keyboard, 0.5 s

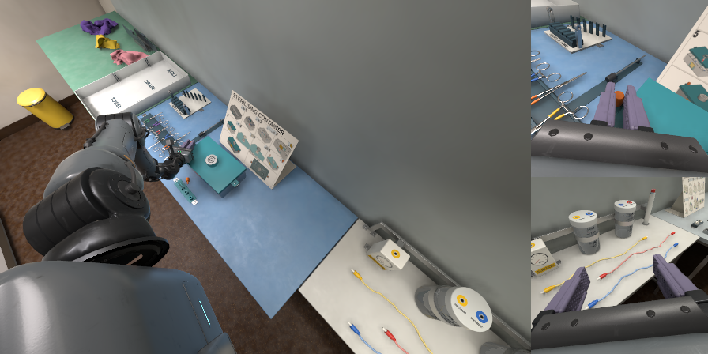R 275 649 -270, 94 35 4, 12 -21 -97, 94. L -376 818 597, 17 35 92, 98 0 -18, 16. Base. Head 57 64. Camera 928, 0 90 45, 100 0 0

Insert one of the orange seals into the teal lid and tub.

L> z15
